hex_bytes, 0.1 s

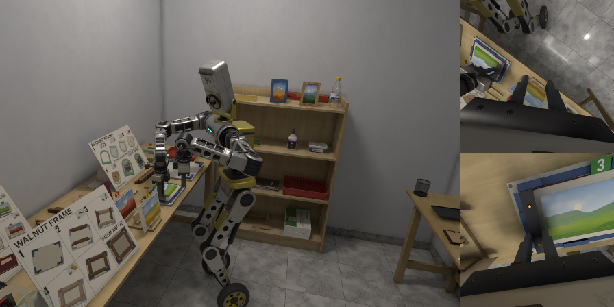R -318 793 1515, 0 100 0, 20 0 98, 21. L -170 609 1284, -4 96 26, 14 27 -95, 36. Base. Camera 846, 2 34 94, 100 -6 0

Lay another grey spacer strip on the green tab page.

80480182D800800800FF2800800800800800800AC8800800800
